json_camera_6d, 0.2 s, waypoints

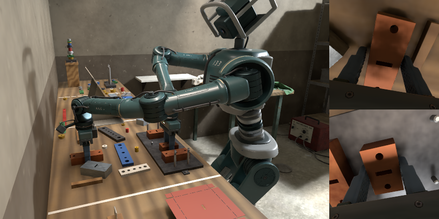R 19 153 1051, -1 96 30, -36 -28 89, 44. L -306 183 985, -1 95 30, -36 -29 89, 54. Base. Camera 1344, 1 -95 -30
{"right": {"position": [0.019, 0.153, 1.051], "rotation": [-0.933, 0.095, -0.347, -0.360, -0.280, 0.890], "gripper": 0.044}, "left": {"position": [-0.306, 0.183, 0.985], "rotation": [-0.933, 0.101, -0.346, -0.360, -0.287, 0.888], "gripper": 0.054}, "base": [0.000, 0.000, 0.000]}

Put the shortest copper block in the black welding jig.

{"right": {"position": [0.019, 0.153, 1.051], "rotation": [-0.933, 0.094, -0.347, -0.359, -0.280, 0.890], "gripper": 0.071}, "left": {"position": [-0.306, 0.183, 0.985], "rotation": [-0.933, 0.101, -0.346, -0.360, -0.287, 0.888], "gripper": 0.014}, "base": [0.000, 0.000, 0.000]}
